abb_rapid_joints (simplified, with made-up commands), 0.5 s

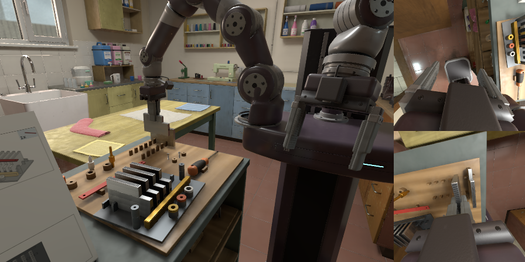R joints 95 24 15 99 0 41 -3, 26 -588 137, 0 -1 -100, -100 4 0, 11. L joints -50 -3 12 128 -17 28 41, 287 -39 215, 27 -11 -96, -40 -92 -1, 94. Torso joints 731. Base. Camera 678 -71 365, -84 -43 -33, -46 89 1
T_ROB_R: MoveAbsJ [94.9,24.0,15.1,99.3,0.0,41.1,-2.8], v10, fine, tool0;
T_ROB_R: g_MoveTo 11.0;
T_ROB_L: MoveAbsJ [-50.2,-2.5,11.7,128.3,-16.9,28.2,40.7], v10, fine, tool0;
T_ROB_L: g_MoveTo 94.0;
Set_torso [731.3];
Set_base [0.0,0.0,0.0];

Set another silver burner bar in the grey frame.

T_ROB_R: MoveAbsJ [79.8,11.3,17.7,112.6,0.0,38.3,10.0], v300, fine, tool0;
T_ROB_R: g_MoveTo 0.0;
T_ROB_L: MoveAbsJ [-50.3,-2.5,11.7,128.3,-16.8,28.2,40.7], v10, fine, tool0;
Set_base [-0.1,0.0,0.0];
